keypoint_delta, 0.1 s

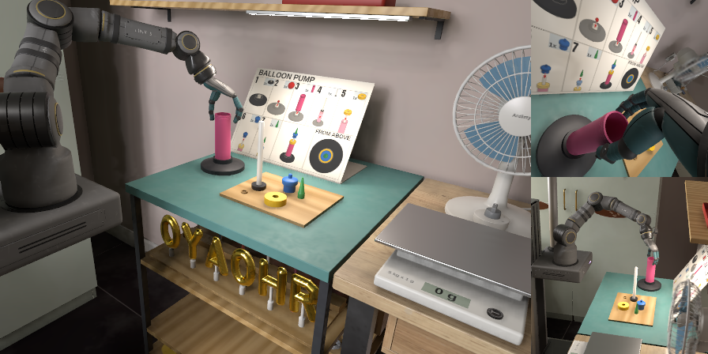R -105 266 1082, -2 100 0, 100 2 -4, 54, tips 13 5 105, 18 71 105, 3 72 105. Base. Camera 1300, 2 38 93, 100 -5 0

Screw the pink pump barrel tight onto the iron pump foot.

R498502500514501462486500539t500502500i500500500m501500500 B500500500
